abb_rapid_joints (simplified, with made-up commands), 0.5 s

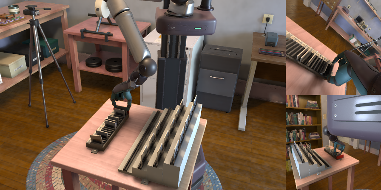R joints 60 86 43 101 67 -77 -20, 391 -258 57, 0 0 -100, -33 -94 0, 29, tips 15 17 124, 16 76 126, 6 45 63, -10 43 56, -22 42 52. Torso joints 877. Base. Camera 1408 -150 720, -86 -1 -51, -2 100 2
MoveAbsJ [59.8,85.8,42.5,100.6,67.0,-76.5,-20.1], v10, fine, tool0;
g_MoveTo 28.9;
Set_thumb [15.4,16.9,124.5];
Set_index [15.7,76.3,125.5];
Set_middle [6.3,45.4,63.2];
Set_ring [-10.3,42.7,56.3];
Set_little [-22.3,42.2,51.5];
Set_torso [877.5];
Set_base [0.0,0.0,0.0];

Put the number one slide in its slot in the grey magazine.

MoveAbsJ [59.7,85.9,42.5,100.4,67.0,-76.5,-20.2], v10, fine, tool0;
g_MoveTo 27.6;
Set_thumb [15.4,16.5,124.4];
Set_index [15.7,76.9,125.5];
Set_middle [6.3,45.4,63.4];
Set_ring [-10.4,42.8,56.5];
Set_little [-21.8,41.9,51.8];
